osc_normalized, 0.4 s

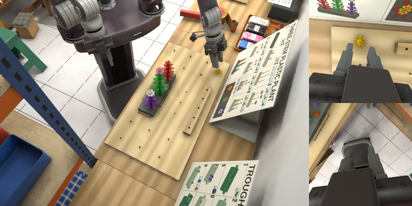R 325 -134 172, 23 0 -97, -6 -100 -1, 32. L 451 324 74, 31 18 -93, 52 -86 1, 32. Camera 937 -209 873, -46 21 -87, 43 90 -1

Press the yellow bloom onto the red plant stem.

[-0.247, -0.460, -0.164, 0.006, 0.081, -0.117, 0.33, 0.017, 0.006, -0.009, 0.010, -0.006, 0.010, 0.31]
